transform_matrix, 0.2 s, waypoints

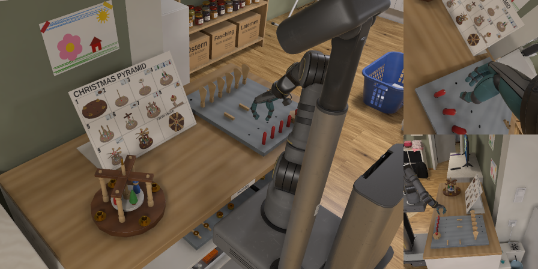R 373 -265 113, -6 -1 -100, 93 37 -6, 24, tips 12 21 104, 20 58 105, 5 58 105. Base. Camera -307 704 971, 56 -54 -63, -69 -72 1
matrix: -0.367 0.929 -0.056 0.373 0.930 0.367 -0.013 -0.265 0.008 -0.057 -0.998 0.113; gripper: 0.024; thumb: 0.012 0.021 0.104; index: 0.020 0.058 0.105; middle: 0.005 0.058 0.105
base: 0.000 0.000 0.000

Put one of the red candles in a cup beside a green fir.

matrix: -0.486 0.874 -0.005 0.343 0.874 0.486 -0.004 -0.296 -0.001 -0.006 -1.000 0.100; thumb: 0.012 0.021 0.105; middle: 0.005 0.057 0.106
